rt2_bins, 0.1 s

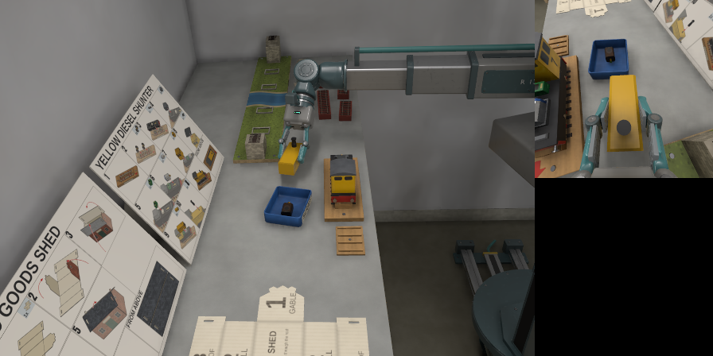R 186 754 61, -67 41 -62, 52 86 0, 39. Base. Camera -877 982 767, 81 -12 -58, -21 -97 -9

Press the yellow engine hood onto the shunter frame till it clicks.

0 122 117 139 128 128 134 169 128 128 128
